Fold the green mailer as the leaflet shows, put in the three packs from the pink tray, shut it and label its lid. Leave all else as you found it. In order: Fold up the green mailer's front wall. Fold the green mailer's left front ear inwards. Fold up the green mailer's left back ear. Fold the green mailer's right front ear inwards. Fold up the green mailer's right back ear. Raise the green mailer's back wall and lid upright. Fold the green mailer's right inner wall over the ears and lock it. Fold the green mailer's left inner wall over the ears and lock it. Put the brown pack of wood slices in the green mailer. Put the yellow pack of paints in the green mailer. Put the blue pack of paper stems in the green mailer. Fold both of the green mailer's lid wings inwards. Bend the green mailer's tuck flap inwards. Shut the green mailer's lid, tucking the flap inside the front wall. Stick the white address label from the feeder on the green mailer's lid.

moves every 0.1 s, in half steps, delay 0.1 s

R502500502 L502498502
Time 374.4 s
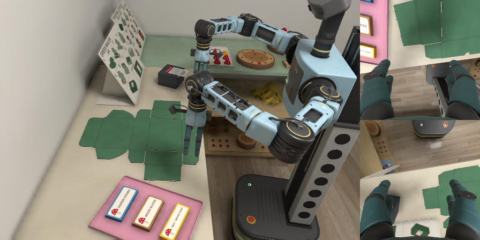C537 R534660557500600501483501401112t519434631i519566631m481566631r481434631e591615607 L522663443500600500516500599112t519566631i519434631m481434631r481566631e580619394

R502496502 L502496502
R502488502e498488498 L502486502e498488502
R502474500e498476498 L502474500e498476502
R502460500e498460498 L502460500e498460502
R504446499e498450498 L502448500e498450502
R502434502e498442498 L502434502e496442503
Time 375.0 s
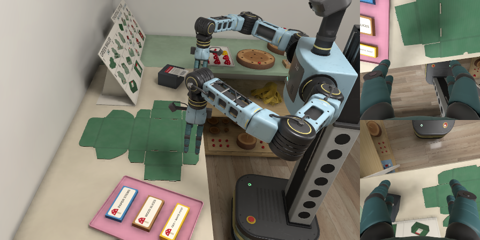C537 R534657557500600501483501401112t519434631i519566631m481566631r481434631e591612607 L522659443500600500516500599112t519566631i519434631m481434631r481566631e580616394

R502428502e497436496 L502426502e496438503
R502432502e498438498 L502430502e496438503
R502436500e498438498 L502434502e498438502
R502440500e498442498 L502440502e498440502
R502438500e498440498 L502438502e498440502
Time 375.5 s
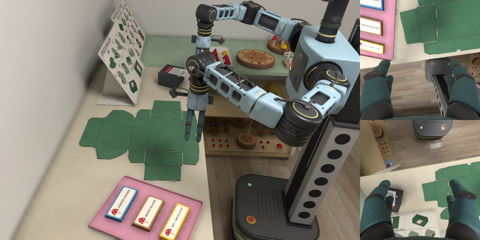C537 R534643557500600500483501401112t519434631i519566631m481566631r481434631e591600607 L522646443500600500516500599112t519566631i519434631m481434631r481566631e580603394

R502438502e500440498 L502440502e498440502
R504446501e500448498 L504446499e498446500
R504448501e500452498 L504448499e496452501
R502452502e498452498 L502450500e498452502
R502450502e498452498 L502450502e496450503
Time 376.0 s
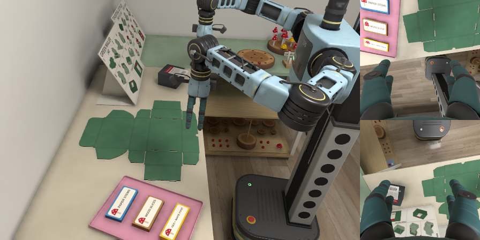C537 R534632557500600500483501401112t519434631i519566631m481566631r481434631e591588607 L522634443500600500516500599112t519566631i519434631m481434631r481566631e580592394

R502448502e498448498 L502448502e496446503
R502446500e498446498 L502444502e498444502
R502442500e498444498 L502442502e498444502
R502444500e498444498 L502442502e498444502
R502450502e500446500 L502450502e498444502
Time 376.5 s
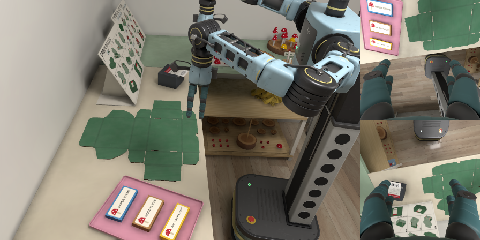C537 R534621557500600501483501401112t519434631i519566631m481566631r481434631e591577607 L522623443500600500516500599112t519566631i519434631m481434631r481566631e580581394

R504462501e500454500 L502462502e498452500
R504476501 L502476500
hold
hold
hold
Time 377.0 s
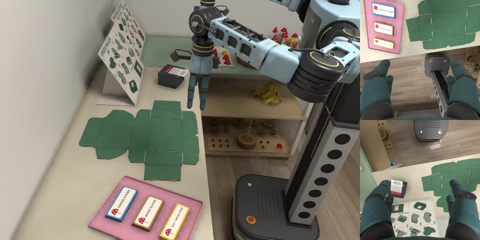C537 R534614557500600501483501401112t519434631i519566631m481566631r481434631e591569607 L522616443500600500516500599112t519566631i519434631m481434631r481566631e580572394

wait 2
B501500500
B506502503
L502498502 B515504508
B526507513
B536510517
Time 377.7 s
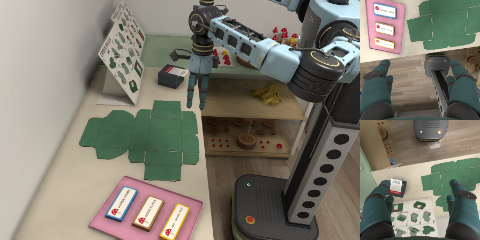C537 R532613556500600500484500401112t519434631i519566631m481566631r481434631e587569606 L521615442500600500515500599112t519566631i519434631m481434631r481566631e578572393

B543512521
B548514524
B551515525
B552515525
B549514524
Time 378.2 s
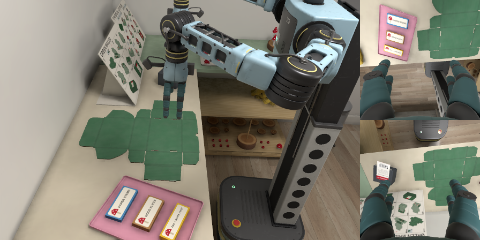C537 R504614544500600500492501400112t519434631i519566631m481566631r481434631e557569598 L502616429500600500508500600112t519566631i519434631m481434631r481566631e564572385

B545512522
B539511519
B531508515
B520506510
B509503505
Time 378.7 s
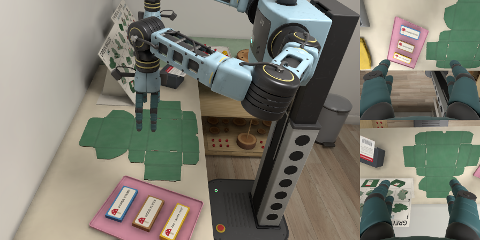C537 R479614529501600501499501400112t519434631i519566631m481566631r481434631e528569589 L485616415501600500500500600112t519566631i519434631m481434631r481566631e551572376

hold
hold
hold
hold
hold
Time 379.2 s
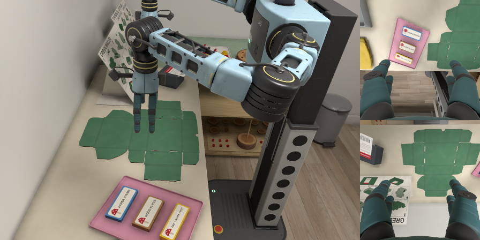C537 R478613528500600501500501400112t519434631i519566631m481566631r481434631e525569587 L485615414500600500499500600112t519566631i519434631m481434631r481566631e549572375

hold
hold
hold
hold
hold
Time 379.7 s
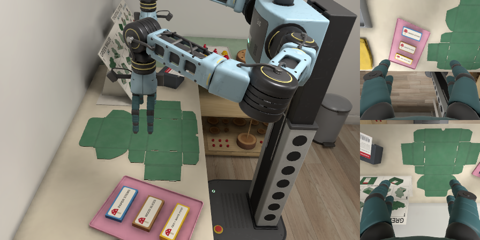C537 R477613528500600501500501400112t519434631i519566631m481566631r481434631e525569587 L484616413500600500499500600112t519566631i519434631m481434631r481566631e549572375

hold
hold
E500501
E500514
E499540
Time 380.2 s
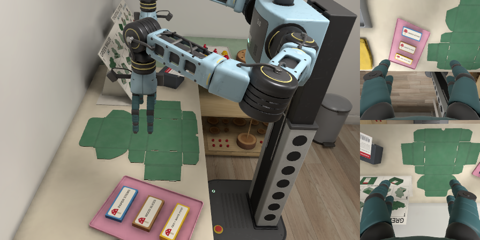C537 R477614528500600501500501400112t519434631i519566631m481566631r481434631e524569587 L484616413500600500499500600112t519566631i519434631m481434631r481566631e549572375

E499566
E498578
E499566
hold
hold
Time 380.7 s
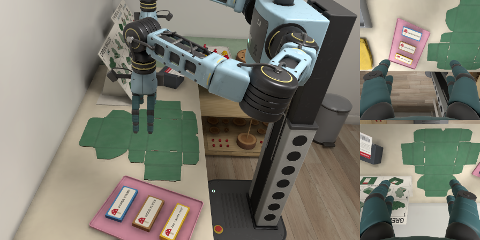C537 R477613528500600501500501400112t519434631i519566631m481566631r481434631e524569587 L484616413500600500499500600112t519566631i519434631m481434631r481566631e549572375

hold
hold
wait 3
L502500502
L502504502498506500500
L500514504494516500500
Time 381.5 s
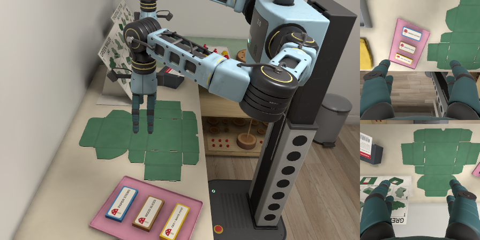C537 R477613528500600501500501400112t519434631i519566631m481566631r481434631e524569587 L484616413500600500499500600112t519566631i519434631m481434631r481566631e549572375

L500528506490532500500
L498544508484546498500
L498558512480562496500e472526516
L496570516476578494500e468536518
L498582522474594492500e468546524
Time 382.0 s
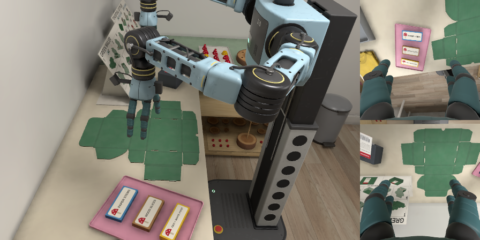C537 R477613528500600501500501400112t519434631i519566631m481566631r481434631e524569587 L483624414501600490528509596112t519566631i519434631m481434631r481566631e547574376

L500592530472608488500e464552528
L504602538470620484500e466558530
L508608548468632480500e468568534
L514612560468644476500e472576538
L522614572468652474500e480586540
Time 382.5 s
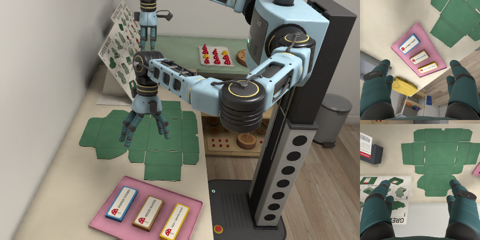C537 R477613528500600501500501400112t519434631i519566631m481566631r481434631e524569587 L483644421495596471589517542112t519566631i519434631m481434631r481566631e540585382

L530614586468658470500e488596544
L540610598468662470500e500604546
L549604610468664470500e510608550
L559594618468664472500e522610552
L569582626468662476500e534610554
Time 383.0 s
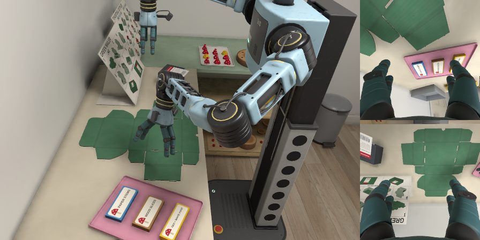C537 R477613528500600501500501400112t519434631i519566631m481566631r481434631e524569587 L489667440477591465575494434112t519566631i519434631m481434631r481566631e538604391

L577566630466658480500e546608556
L581550630466650486500e558602556
L585532626466642492500e568596558
L585516620466632496500e576588556
L581502610466622502500e582578556
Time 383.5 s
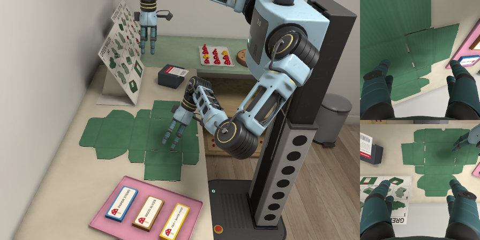C537 R477613528500600501500501400112t519434631i519566631m481566631r481434631e524569587 L504679466457588481476468408112t519566631i519434631m481434631r481566631e547626402

L578490598466610506500e586568554
L570480586466596510500e588556552
L564472572466584512500e586546548
L554468558468572512500e582538546
L546466546470562510500e576530540
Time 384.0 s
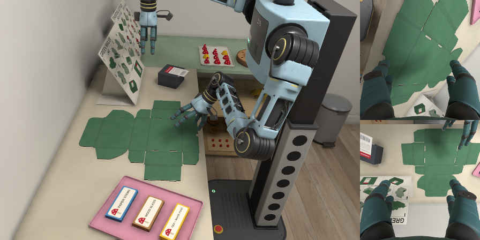C537 R477613528500600500500500400112t519434631i519566631m481566631r481434631e524569587 L519676486445583496426449457112t519566631i519434631m481434631r481566631e564640413

L538468534472552510500e568522534
L532470524474542510500e558514530
L524476516478532508500e548510524
L518480512484524506500e536508518
L512486506490516504500e524504512
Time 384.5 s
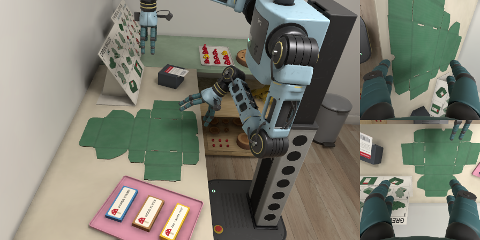C537 R477613528500600500500500400112t519434631i519566631m481566631r481434631e524569587 L525670492440580500421440494112t519566631i519434631m481434631r481566631e578645421

L508492504494508502500
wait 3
L502500498
hold
L504500496
hold
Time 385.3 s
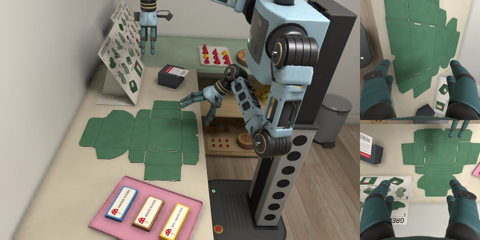C537 R477613528500600500500500400112t519434631i519566631m481566631r481434631e524569587 L526669493439579500421439500112t519566631i519434631m481434631r481566631e581645422

hold
hold
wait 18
R502502498500498500500t500501500i500499500m500499500r500501500 Lt500499500i500501500m500501500r500499500
R504518490500484500500t500512500i500488500m500488500r500512500 L502506500t500488500i500512500m500512500r500488500
R506536482500468500500 L504512500
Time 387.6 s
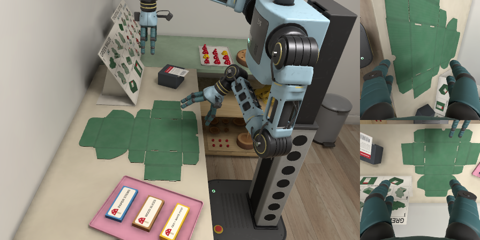C537 R477614528500600500501500400112t519435631i519565631m481565631r481435631e524569587 L527669493439579500421439500112t519565631i519435631m481435631r481565631e581645422

R508550474500456500500t500511499i500489499m500489499r500511499 L504518498t500489500i500511500m500511500r500489500
R510554472500452500500t500511499i500490499m500490499r500510499 L506518498t500489500i500511500m500511500r500489500
R510554470500450502500t500502500i500498500m500498500r500502500 L504518498t500489497i500511499m500511499r500489499
R510556472500450502500t500511501i500484501m500484501r500516501 L506518500t500489493i500511495m500511495r500489495
R510556472500450500500t500504501i500495501m500495501r500505501 L504520500t500485485i500511488m500511488r500489488
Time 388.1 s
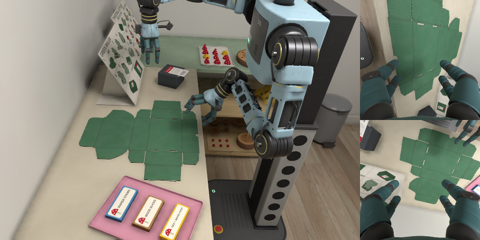C537 R478624523500600501531501405083t519451631i519550631m481550631r481450631e523573585 L527672493439579500421439500075t519544630i519453631m481453631r481547631e582645421

R508556472500450500500t500513500i500483500m500483500r500517500 L504520500t500487486i500515485m500515485r500485485
R508556472500450500500t500499499i500501499m500501499r500499499e492520484 L504520498t500497500i500509499m500509499r500491499
R508556472498450502500i500504499m500504499r500496499e492516484 L504520498t500501499i500503495m500503495r500497495
R510556472498450500500i500507499m500507499r500493499e492520482 L506520498t500497495i500503494m500503494r500497494
R510556472498450500500 L506518500t500497494i500501494m500501494r500499494
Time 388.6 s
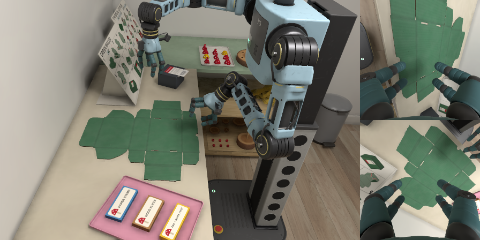C537 R479636517500600500563500422070t519457631i519543631m481543631r481457631e521578582 L528677493439579500421439500050t519533619i519467620m481467620r481533620e582645420

R508556472500450500500 L506518500t500497495i500504494m500504494r500496494
R508556472500450502500 L504520500t500495498i500508497m500508497r500492497
R508554472500450502500 L504520500t500500499i500500499m500500499r500500499
R510556472500450502500 L504520500t500501500i500500499m500500499r500500499
R510556474500450500500 L506518500t500501500
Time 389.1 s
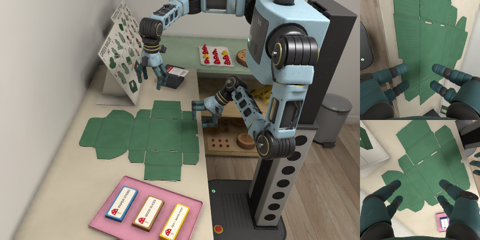C537 R481648512500600500586500449073t519456631i519545631m481545631r481455631e519583577 L528681493439579500421439500040t519528613i519472614m481472614r481528614e583645420

R508556472500452500500 L506520500
R508554472498452500500 L506518500
R508556472498450502500 L504520500
R508558474498452502500e494518472 L504520500
R506564472500456502500e494524464 L504520500
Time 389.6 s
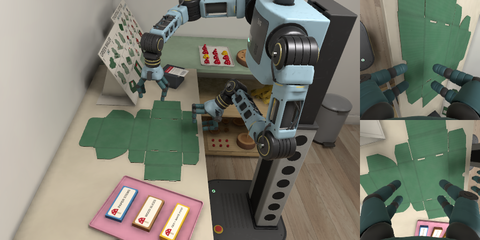C537 R482660506501600500599499483073t519456631i519545631m481545631r481455631e518589572 L529685493439579500421439500041t519529613i519472613m481472613r481528613e583645420

R498584468500470502500e496536454 L504518500
R492608464e500556440 L504518498
R488628462500494500500e506566426 L504512498
R486628464
R492592474
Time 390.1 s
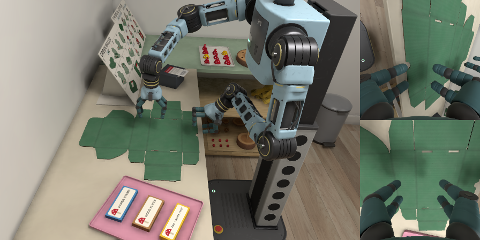C537 R481680499501600500600499500073t519455631i519545631m481545631r481455631e518597562 L529689493439579500421439500041t519529613i519472613m481472613r481528613e584645419

R496548484
hold
hold
R502500502
hold
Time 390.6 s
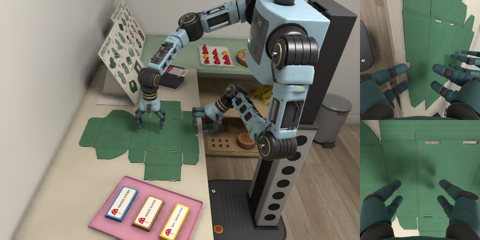C537 R480689496501600500600499500073t519455631i519545631m481545631r481455631e519603554 L530689493439579500421439500041t519529613i519472613m481472613r481528613e584645419

hold
hold
L502498502
hold
hold
R502498500 L500500502
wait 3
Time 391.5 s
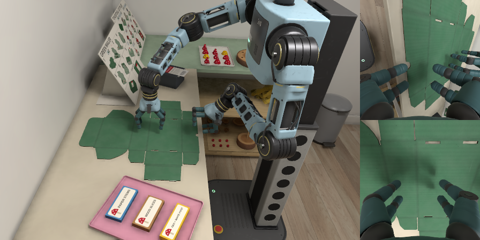C537 R480689497500600500600500500073t519455631i519545631m481545631r481455631e519603554 L529689493439579500421439500041t519529613i519472613m481472613r481528613e584645420

R502510500 L498514500
R502524500 L494528500
R502534500 L488540500
R502538500 L488542500
R500538500 L492530500
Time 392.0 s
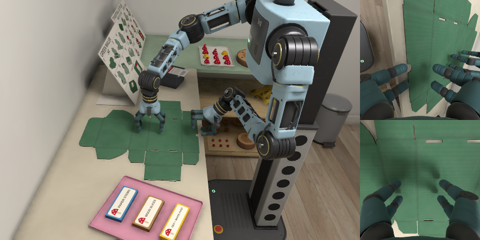C537 R480693496501600500600499500073t519455631i519545631m481545631r481455631e520605553 L528693493439579500421439500041t519529613i519472613m481472613r481528613e583645420

R500536502 L496516500
R500524500 L494504500
L486502500
Rt500499501 L478502500
Ri500500501m500500501 L476502500i500499500m500499500
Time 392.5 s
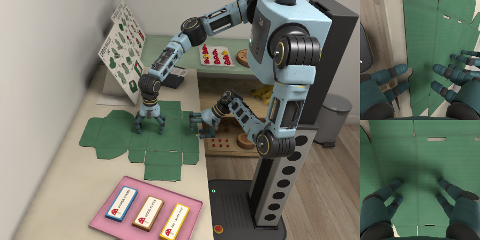C537 R480696497500600500600500500073t519456631i519545630m481545631r481455631e521607550 L526696493438579500421438500041t519529613i519472613m481472613r481528613e582645421

L478502500
R502522502t500498501r500499501 L480500500
R506522502 L476502500
R508522502 L476502500
Ri500502501m500502501r500502500 L476500500
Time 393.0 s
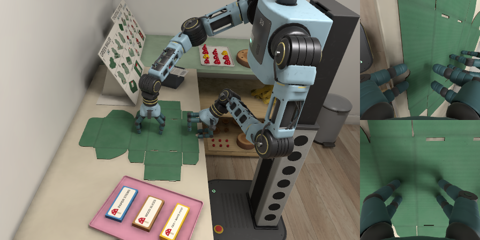C537 R480696497500600500600500500073t519453631i519543631m481542631r481453631e521607550 L525696493439580500420439500041t519529613i519471613m481471613r481528613e581645421

Rt499500500i500502501m500502501r500502500 L476498498
Rt500506500i500495500m500496500r500508500 L478496498
Rt500512500i500488499m500488499r500516500 L480494498
Rt500517500i500482498m500482498r500523499 L482492500i500501499m500501499
Rt500514500i500486499m500487499r500520499 L484490500
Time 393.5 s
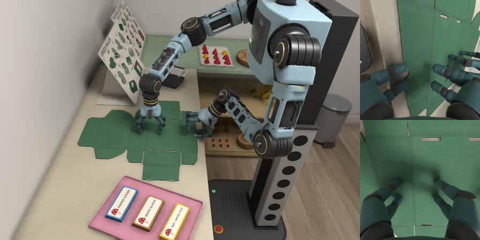C537 R481696496500600500600500500065t519455631i519537631m481537631r481456631e521607551 L523695493439580500420439500042t519529613i519470614m481470614r481528613e580645421

Rt500508499i500495500m500495500r500512499 L486490500m500502498
Rt500502500i500502501m500504501r500502500 L486490500i500502498
R500522502t500499500i500506501m500507501r500496500 L486492500
Rt500497501i500508502m500509502r500493501 L486490500m500503498
Rt500496501i500509501m500511501r500492501 L486490500i500502498
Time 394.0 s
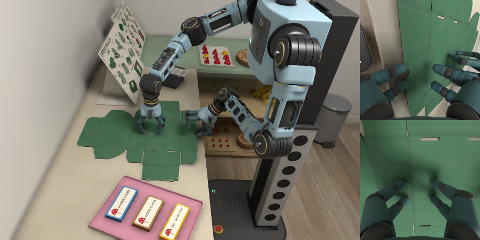C537 R481696496500600500600500500052t519462630i519531630m481530630r481468630e521607551 L523693493439579500421439500042t519529613i519470614m481470614r481528613e580645421

Rt500495501i500510501m500512501r500491501 L486490500m500503498
Rt500494500i500511501m500512501 L484492500i500502498
Ri500511501m500511501r500492500 L484490500i500502498
L484490500m500503498
Ri500511501m500510501 L482488500i500502498m500503497
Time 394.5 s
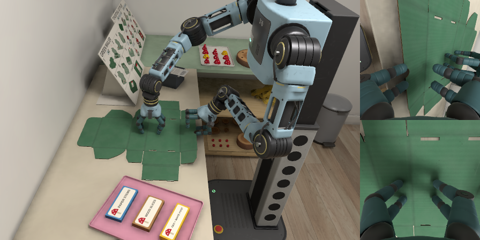C537 R481696496500600500600500500057t519459631i519533630m481533630r481464631e521607551 L523691493439579500421439500041t519529613i519471613m481471613r481528613e579645421

Rt500497500m500510501r500493500 L482488500
Rr500495501 L480488500
L478486500
Ri500510501 L476484500
Rm500510501 L474480500
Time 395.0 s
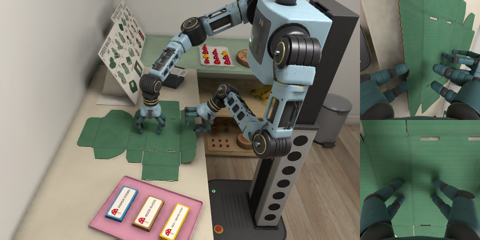C537 R481696496500600500600500500060t519458631i519534630m481534630r481459631e521607551 L522689493439580500420439500040t519529613i519473612m481472612r481528613e579645421

L472478500m500501499
R502522502500500500500 L468476500i500499501
Ri500510501 L470474498
L488474482i500498502m500499501
Rr500496500 L518480460
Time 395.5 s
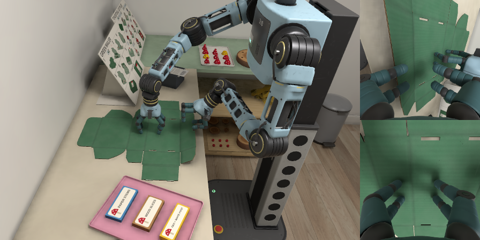C537 R480696496500600499600500500061t519457631i519535630m481535630r481460631e521607551 L517683493439579500421439500040t519529613i519472612m481473611r481528613e577645421

L550504436m500498502
L564528426
Rt500498501 L550532442
R506522502
L508508490
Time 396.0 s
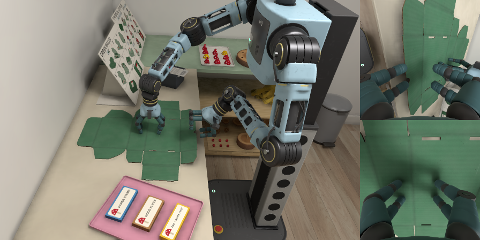C537 R480696496500600500600500500062t519457631i519536630m481536630r481459631e521607551 L526685481438579500421438500041t519529613i519471613m481471613r481528613e582642410

hold
hold
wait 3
L496502500
hold
hold
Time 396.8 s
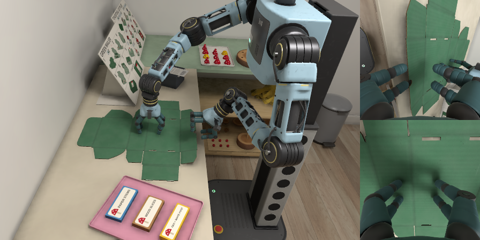C537 R480696496500600500600500500063t519458631i519536630m481536630r481456631e521607551 L527686481439579500421439500041t519529613i519471613m481471613r481528613e583641408

hold
hold
L492534482
L482564464500502500500
L464562458500502502500
L452536468500500504500
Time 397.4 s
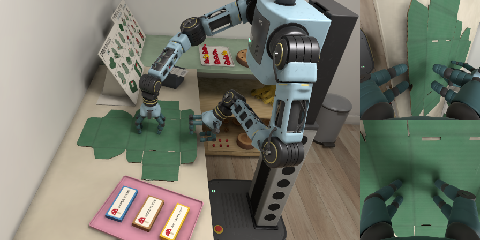C537 R480696496500600500600500500063t519458631i519536630m481536630r481456631e521607551 L525690479438579500421438500041t519529613i519471613m481471613r481528613e583640406

L456502484500500506500
L464480494500500506500
L466458500
L456440500
L436438502i500501499
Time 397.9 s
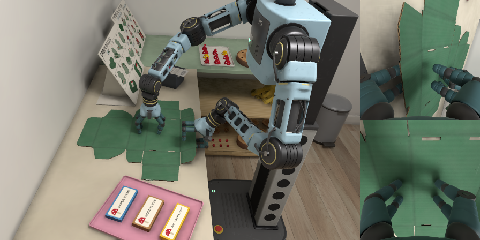C537 R480696496500600500600500500063t519458631i519537630m481536630r481456631e521607551 L518692474436577500423436500042t519529613i519471613m481471613r481528613e580639404

L418448502m500501499e460502514
L406470502
L400494501
L404520502i500502498m500502498
L414538502
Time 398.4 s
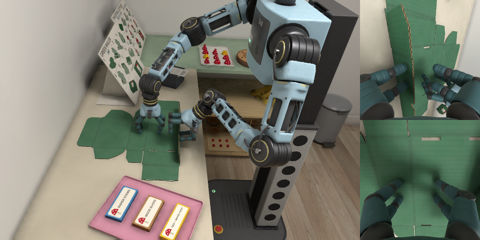C537 R480696496500600500600500500063t519457631i519537630m481536630r481456631e521607551 L503684474436577500423436501042t519529613i519470614m481470614r481528613e572639406

L442538500
Li500499501
Lm500498502
L480512500i500496504m500497503
Li500495504m500496504
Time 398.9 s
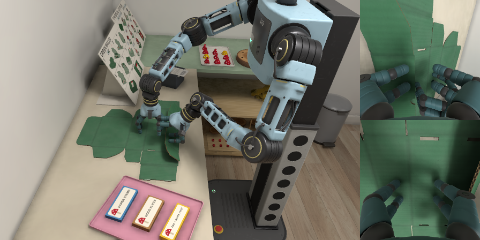C537 R481696496500600500600500500065t519454631i519535630m481536630r481456631e521607551 L494688475437577501423437501038t519529613i519475610m481475609r481528613e567639409

Li500495505m500495505
Li500494506
Li500493506m500494506
Lm500494506
Li500493506m500493506
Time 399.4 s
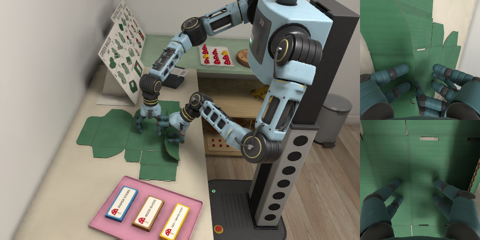C537 R480696496500600500600500499065t519454631i519535630m481536630r481456631e521607551 L494688475437578501422437501039t519529613i519474611m481474610r481528613e567639409

Li500493506
hold
Li500493505m500494505
L490506498t500509507i500481512m500482512r500510508
L506478494500500504500t500515517i500475520m500475521r500514517
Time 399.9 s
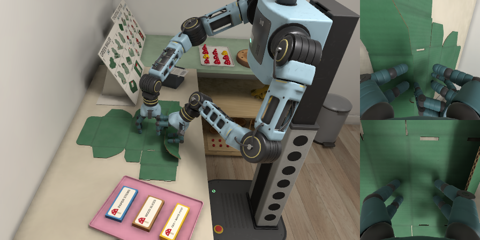C537 R480696496500600500600500499065t519454631i519536630m481536630r481456631e521607551 L493687475437578501422437501040t519529613i519472613m481472612r481528613e567639409

L524448488t500514516i500479519m500479520
L538430482500502502500i500484513m500485513
L544422478500504500500i500492505m500488505r500504504
L542442470506506488500i500501500m500495502r500503502
R504516502 L536470462514508476500i500503498m500498501
